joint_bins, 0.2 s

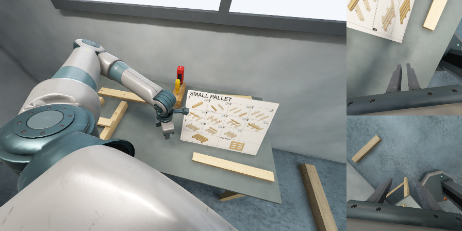R joints 109 90 -108 117 -89 91 -39, 423 -543 278, 0 0 -100, -91 41 0, 76. L joints 73 60 -106 142 60 -79 48, 353 270 106, 0 1 -100, -63 -78 -1, 16. Torso joints 773. Base. Head 37 54. Camera 112 44 729, 47 36 -81, 61 -80 0

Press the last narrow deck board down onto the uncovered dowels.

128 128 128 128 128 128 128 152 131 99 129 121 133 123 130 32 128 128 128 128 128 128
